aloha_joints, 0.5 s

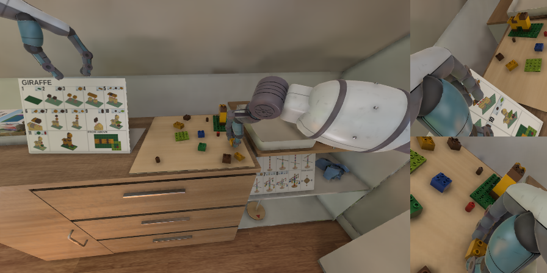R joints 124 40 -85 116 61 -72 56, 730 -7 897, 0 0 -100, 92 40 0, 25, tips 22 34 153, 29 80 154, 5 80 154. L joints 111 79 -33 103 98 -95 1, 618 500 1165, -2 0 -100, -91 42 1, 46, tips 22 -25 153, 29 -91 154, 5 -91 154. Torso joints 285. Base. Camera 262 18 1249, 79 16 -59, 20 -98 0
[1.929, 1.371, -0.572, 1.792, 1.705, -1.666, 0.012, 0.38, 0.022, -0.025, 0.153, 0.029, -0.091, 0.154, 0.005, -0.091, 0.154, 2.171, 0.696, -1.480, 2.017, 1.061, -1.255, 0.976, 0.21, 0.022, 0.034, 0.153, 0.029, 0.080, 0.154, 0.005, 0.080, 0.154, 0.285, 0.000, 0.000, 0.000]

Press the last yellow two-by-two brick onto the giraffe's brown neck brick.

[1.928, 1.372, -0.572, 1.793, 1.705, -1.665, 0.012, 0.38, 0.022, -0.025, 0.153, 0.029, -0.091, 0.154, 0.005, -0.091, 0.154, 2.185, 0.695, -1.467, 2.015, 1.083, -1.268, 0.968, 0.09, 0.024, 0.063, 0.143, 0.029, 0.062, 0.148, 0.006, 0.069, 0.150, 0.285, 0.000, 0.000, 0.000]
